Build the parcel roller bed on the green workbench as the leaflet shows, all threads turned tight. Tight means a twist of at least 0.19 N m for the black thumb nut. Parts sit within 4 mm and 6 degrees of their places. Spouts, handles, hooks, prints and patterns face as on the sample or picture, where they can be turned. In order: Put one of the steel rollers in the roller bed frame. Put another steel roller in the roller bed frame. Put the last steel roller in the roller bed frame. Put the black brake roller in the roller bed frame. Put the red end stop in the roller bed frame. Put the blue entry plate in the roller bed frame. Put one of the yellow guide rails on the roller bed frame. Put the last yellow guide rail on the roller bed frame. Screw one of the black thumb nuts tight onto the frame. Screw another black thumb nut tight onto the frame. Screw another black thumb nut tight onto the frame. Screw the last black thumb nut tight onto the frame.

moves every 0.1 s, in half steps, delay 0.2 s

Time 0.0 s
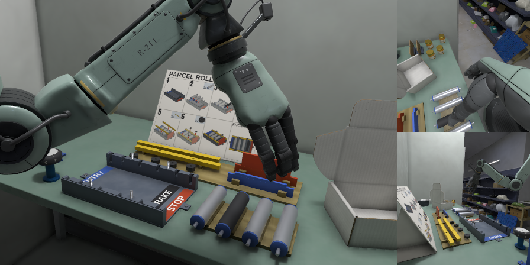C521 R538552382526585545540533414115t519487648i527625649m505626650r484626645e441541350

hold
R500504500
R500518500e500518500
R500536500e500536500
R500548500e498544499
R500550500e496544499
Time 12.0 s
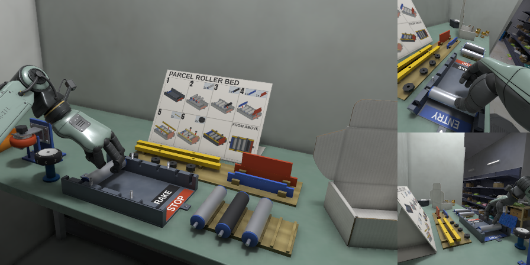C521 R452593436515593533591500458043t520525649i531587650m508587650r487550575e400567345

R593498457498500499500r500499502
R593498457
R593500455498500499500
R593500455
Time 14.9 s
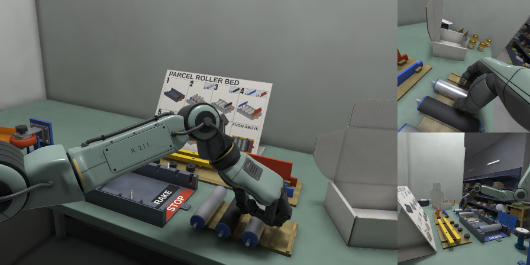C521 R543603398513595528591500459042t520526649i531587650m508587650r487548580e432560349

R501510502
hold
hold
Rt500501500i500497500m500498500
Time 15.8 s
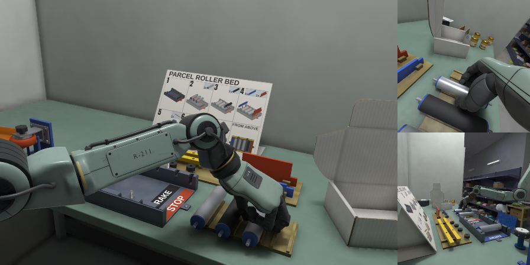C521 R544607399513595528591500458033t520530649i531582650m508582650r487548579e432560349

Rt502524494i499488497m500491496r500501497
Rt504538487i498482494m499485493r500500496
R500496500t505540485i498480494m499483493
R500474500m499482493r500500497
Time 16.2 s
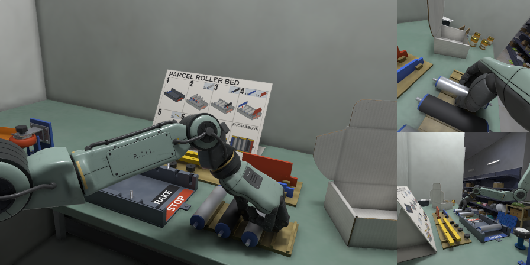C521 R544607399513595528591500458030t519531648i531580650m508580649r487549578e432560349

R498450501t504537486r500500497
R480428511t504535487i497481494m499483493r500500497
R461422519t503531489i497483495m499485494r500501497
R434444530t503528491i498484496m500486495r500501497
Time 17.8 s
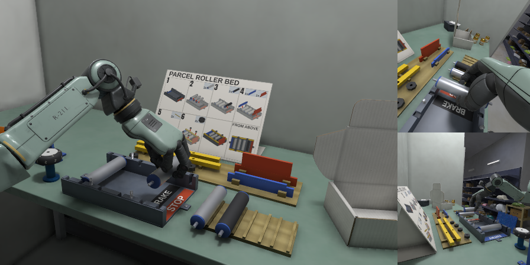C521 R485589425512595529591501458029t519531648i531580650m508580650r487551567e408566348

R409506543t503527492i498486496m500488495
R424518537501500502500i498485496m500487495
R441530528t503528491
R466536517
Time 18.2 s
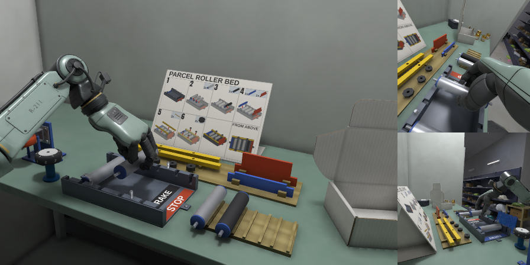C521 R465590435511595529591503458029t520532648i531580650m508580650r487551567e404566350

R486534506
R496522501t503527492
R500506500
hold
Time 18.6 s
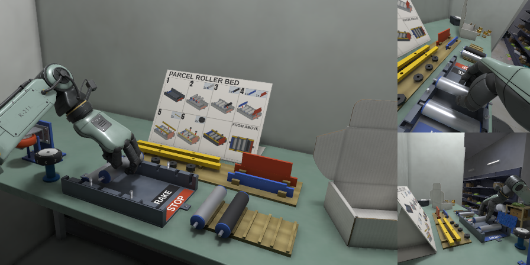C521 R459598437510595529591503458029t519532648i531580650m508580650r487551567e403566349

hold
R500506500502500499500t503525492i499487496m499489495
R500514500504500499500
R499518498
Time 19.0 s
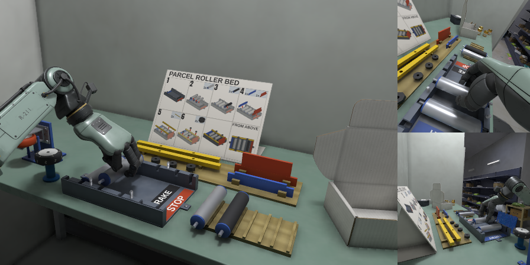C521 R459598438510595530591503458029t520532648i531580650m508580650r487551567e402566349

R499518498t503527492i498486496m500488496
R500516500t503529491i498485496m500487496
R500514500501500498500
R500512500
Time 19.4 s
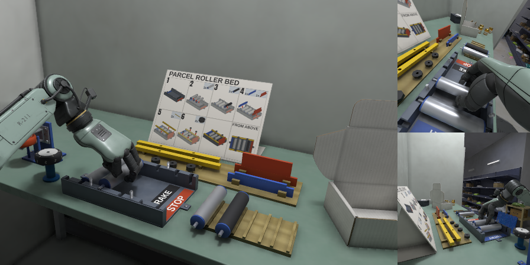C521 R459603438510594531591504458029t520532648i531580650m508580650r487551567e402566347

R500508500
R500502500t503527492
R500500500
hold
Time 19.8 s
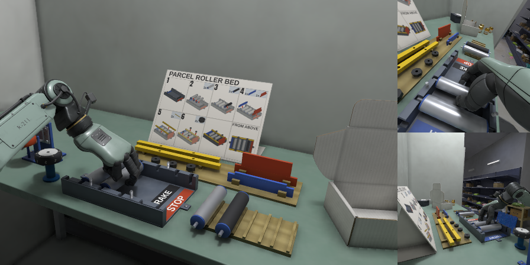C521 R459605438511594532591503458029t520532648i531580650m508580650r487551567e402566347

Rt503526492i498486496m499488495
R500500500t502520495i499490497m499491497
Rt501507499i500496499m500497499
Rt500499500i500501500m501500500
Rm500501500
Ri500501500m500501500
Rt500500499i500501500m500501500
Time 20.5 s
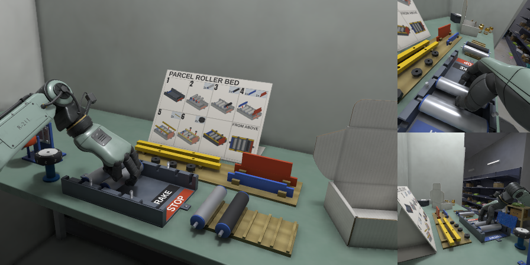C521 R459605438511594532591503458033t520529649i531581650m508581650r487551567e402566347

R501496498t500498500i500503500m500503500
R499480491t500495500i500506500m500506500r500499503
R501460484i500504500m500505500r500497507
R521448471498500499500t500498500m500502500r500497508
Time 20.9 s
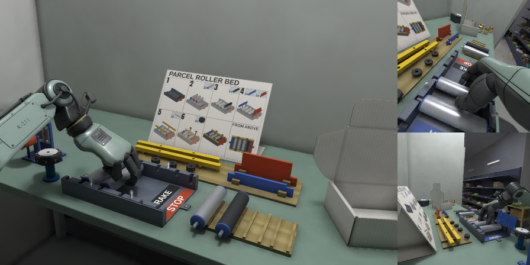C521 R459603437511594532591503458038t520527649i531585650m508585650r487551568e402567346

R544450459495502496500r500499507
R565468457494502494500r500500505
R582486458490500491500
R588494460488500490500r500500502
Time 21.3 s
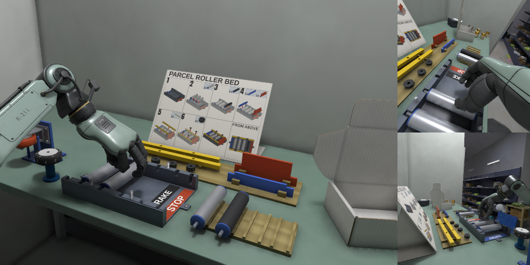C521 R468593429514595529591500458043t519525648i531587650m508587650r487548578e403567345

R588498460490500491500
R587500462491500489500
R587498462489500488500
R587498462489502488500
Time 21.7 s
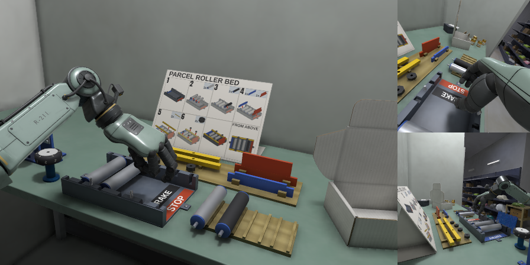C521 R487592420520596522591491459043t520525648i531587650m508587650r487548579e406566345

R585500463491502489500
R577506467492500491500
R566512474494500492500
R548522486
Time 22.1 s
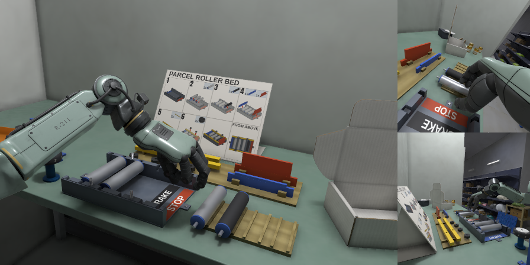C521 R506593412526595515590482459043t520525648i531587650m508587650r487548579e411566346

R531528495
R515518500
hold
R500500500
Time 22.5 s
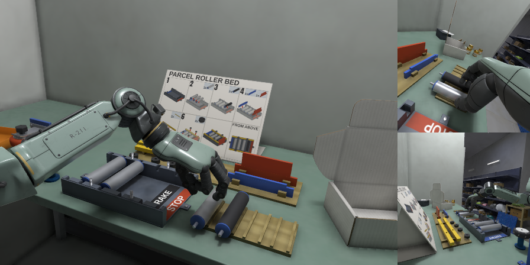C521 R514597410528595514589480459043t520525648i531587650m508587650r487548579e413565347

hold
R500502500t500501500i499498500m500498500
R503514503t500502500i499497500
R507526504t500507499i499495499m500496499r500500498
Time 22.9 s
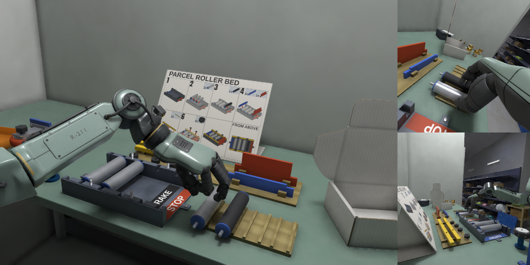C521 R514597410528595514589480459042t520525648i531586650m508586650r487548579e413565347

R509532505t500499500i500499500m500499500r500500501
R509532505t500499500i500501500r500500501
R508526502m500501500
R506520502m500501500
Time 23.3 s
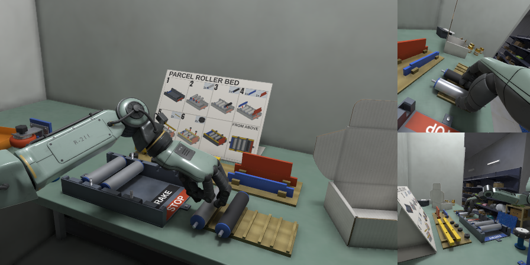C521 R515604411528595514589479459038t520527648i530584650m508584650r487548580e414565348

hold
hold
R500502500
hold
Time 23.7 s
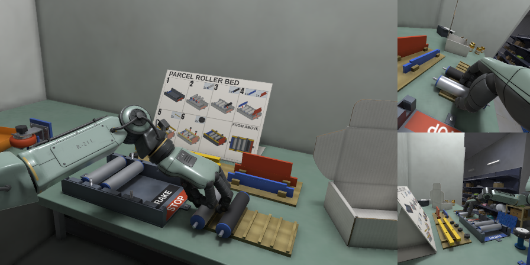C521 R516606411528595514589479459038t519527648i530585650m508584650r487548580e414565348

Rm500501500
Rt500501500i500498500m500499500
Rt500504500i500495500m500495500
Ri500495500
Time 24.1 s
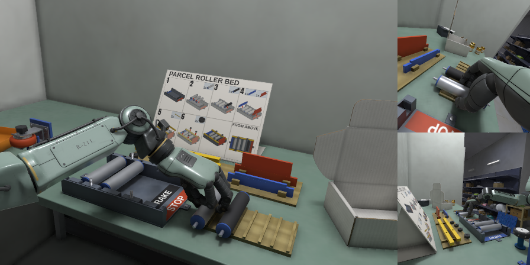C521 R516606411528595514589479459038t519527648i530584650m508584650r487548580e414565348

Rt500504500i500494500m500495500
Rt500506499i500496499m500497499r500500499
Rt502522494i499490497m499490496r500500497
Rt504536488i498483494m499484493r500500496
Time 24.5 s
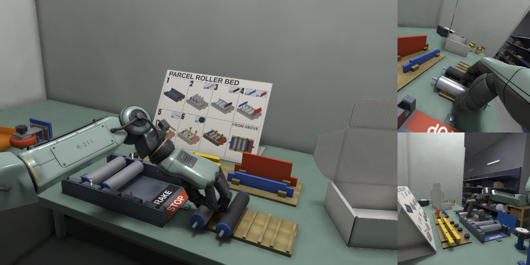C521 R516606411528595514589479459032t520529649i531580650m508581650r487548580e414565348

Rt504538486i498481494m499483493r500500496
R500496500t504539485i498480493m499481492r500500497
R500474500t504538486r500500497
R497448503t504536487i497481494m499482493r500500497
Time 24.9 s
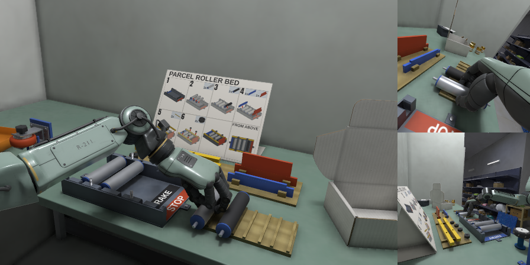C521 R516606411528595514589480459029t520532648i531579650m508580649r487548575e414565348

R480428511501500502500t504534488i497483495m500484494r500501497
R459422519502500507500t503531490i498485496m500486495r500501497
R436442531505500512500t503528491i499486496m500487495r500501497
R416474541506500514500t503526492i499487496m499488495r500501497
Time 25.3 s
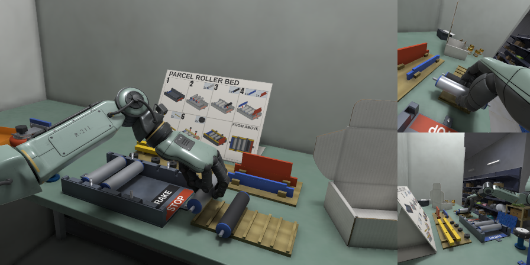C521 R511592413526595515589482459029t519531648i530579650m508580650r487549571e414565349

R407492545506500514500t503524493i498488497m499489496r500501498
R405498544506500514500t503522494i498489497r500502498
R405502544506500514500m499490496
R409506543506500514500t502522494
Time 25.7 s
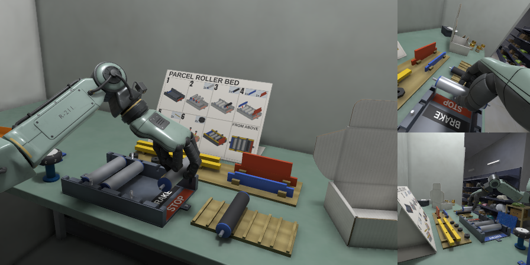C521 R492589423517597519591493458029t520531648i531579650m508580650r486551568e410565351

R424518537504498514500t502524493i499488496m500489496
R441528528503498511500t503526492i498487496m500488496
R464536516502500507500t503528492i498487496
R486536506t503529491i498486496m499487495
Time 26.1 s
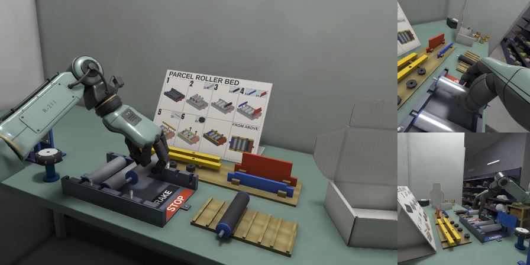C521 R475592430508597523591502459029t520531648i531579650m508579649r486552567e407565352

R498522501
hold
hold
R498498499
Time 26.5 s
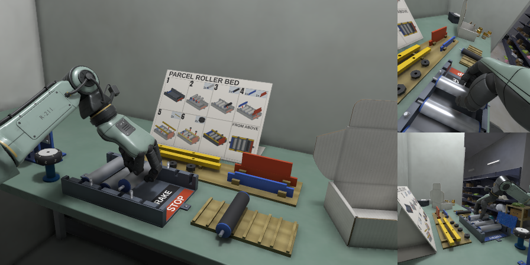C521 R473597431507597523591503458029t520531648i530579650m508579650r486552567e407565351

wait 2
R500506500502500501500
R501514498502498499500
R501518498
R501518498
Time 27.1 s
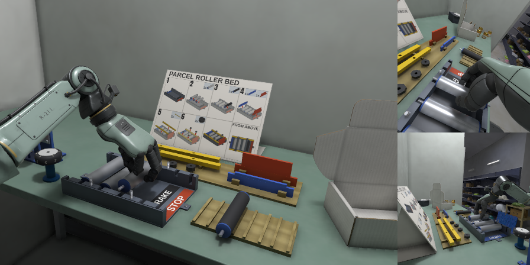C521 R472599431507597524591504459029t520531648i530579650m508579650r486552567e406566350

R500516500
R500514500
R500510500
R500508500
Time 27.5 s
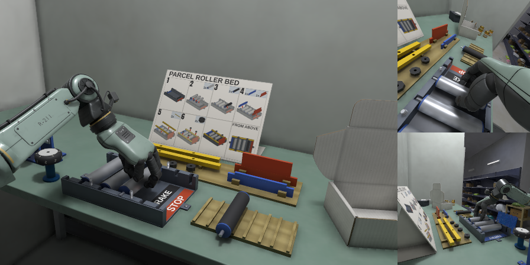C521 R473603431507597524591503459029t520531648i530579650m508579650r486552567e406566349

hold
hold
hold
R500500500t501514497i499493498m500494498
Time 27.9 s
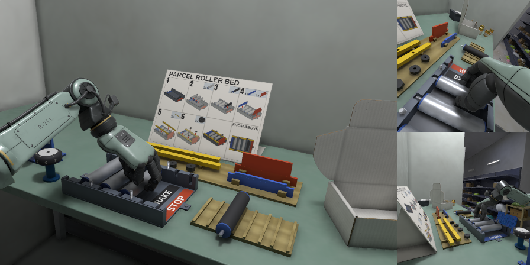C521 R473604431507597524591503459030t520530649i530579650m508580650r486552567e406566349

Rt501500500i500499500m500499500
Rt500499500i500501500m500501500
hold
Rt500500499i500501500m500501500
R500496500i500501500m500501500
R500478494t500496500i500505500m500505500r500500501
R505458485i500506500m500505500r500498505
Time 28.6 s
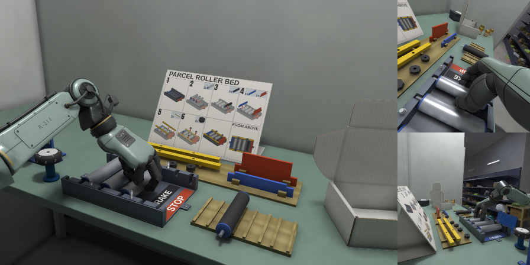C521 R473604431507597524591503459034t520528648i530581650m508581650r486552567e406566349

R523448472501500498500t500498501r500499506
R545450462499500496500r500499506
R566468455500502494500t500501500r500499506
R581486454499502491500r500499505
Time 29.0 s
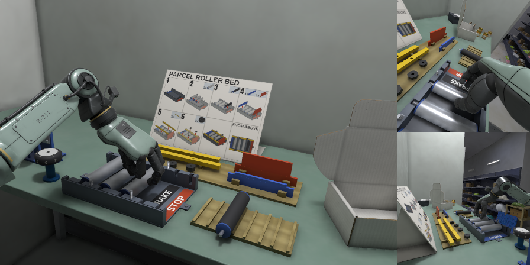C521 R476595427508597525591502459042t520525649i530587650m508586650r487550572e406566347

R587498454499500491500r500499504
R587500455499500489500
R587500455499500489500r500499502
R587500455499500489500
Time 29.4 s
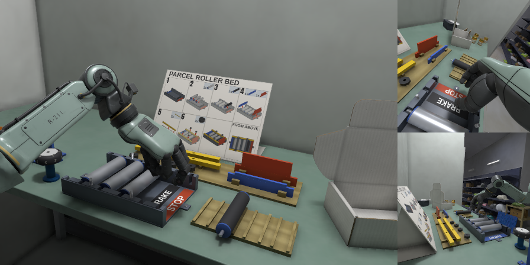C521 R494592417514596524591497459042t520526649i530587650m508586650r487549579e410566346

R587502455499502489500
R584504457497502489500
R576508465499500489500
R565514472500500492500
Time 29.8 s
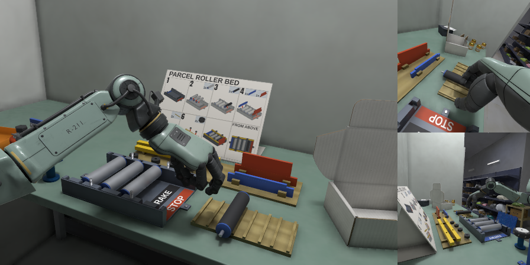C521 R514592407520595523591491459042t520526649i530587650m508586650r487548580e414565345

R546524485
R530530497
R514522502
hold
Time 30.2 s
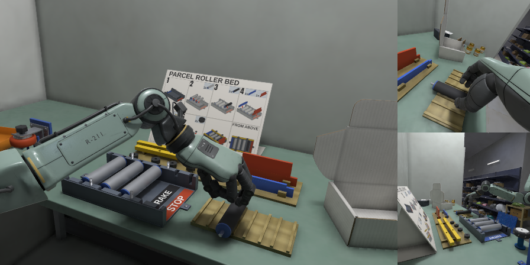C521 R526596403524594523590487459042t520526649i530587650m508586650r487548580e418565346

hold
hold
R503512503
R508526507
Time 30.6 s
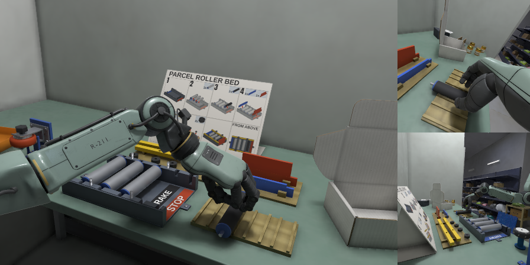C521 R528598403524594523590487459042t520526649i530587650m508586650r487548580e418565346

R510534507
R510532507
R508526507
R505518504
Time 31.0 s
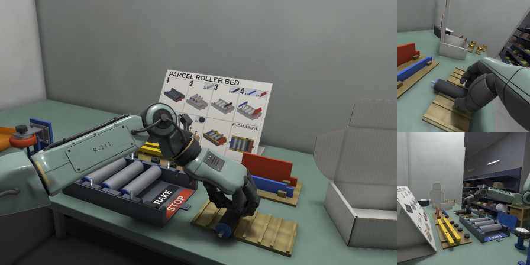C521 R529603404524594523590487459042t520526649i530587650m508586650r487548580e419564347

R501510502
hold
hold
hold
